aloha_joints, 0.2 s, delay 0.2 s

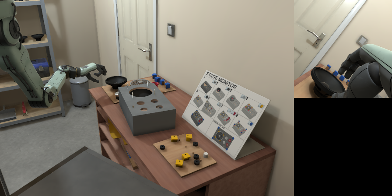R joints -55 22 74 -72 -58 74, 630 454 125, 66 -1 -75, 75 0 66, 48, tips 20 22 149, 30 88 150, 8 89 150, -13 48 80. Torso joints 712. Base. Camera 19 -1046 747, 49 75 -45, 83 -56 -2
[-0.958, 0.388, 1.296, -1.254, -1.008, 1.296, 0.41, 0.020, 0.022, 0.149, 0.030, 0.088, 0.150, 0.008, 0.089, 0.150, -0.013, 0.048, 0.080, 0.712, 0.000, 0.000, 0.000]

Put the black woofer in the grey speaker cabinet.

[-0.939, 0.408, 1.156, -1.401, -0.944, 1.478, 0.39, 0.020, 0.024, 0.149, 0.031, 0.088, 0.150, 0.008, 0.088, 0.150, -0.013, 0.048, 0.080, 0.712, 0.000, 0.000, 0.000]
